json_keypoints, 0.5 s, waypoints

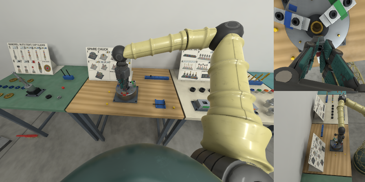R 626 -61 989, 0 0 -100, -72 -70 0, 14. Base. Head -15 45. Camera 129 -21 1427, 68 -18 -71, -26 -97 0
{"arm": {"points": [625.1, -60.8, 1109.1, 637.8, -48.9, 989.2, 613.4, -72.7, 989.1]}, "base": [0.0, 0.0, 0.000], "head": [-0.261, 0.785]}

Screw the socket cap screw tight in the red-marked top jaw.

{"arm": {"points": [648.1, -52.4, 1126.1, 657.2, -31.8, 1006.1, 639.6, -73.3, 1006.1]}, "base": [0.1, 0.0, 0.000], "head": [-0.259, 0.784]}
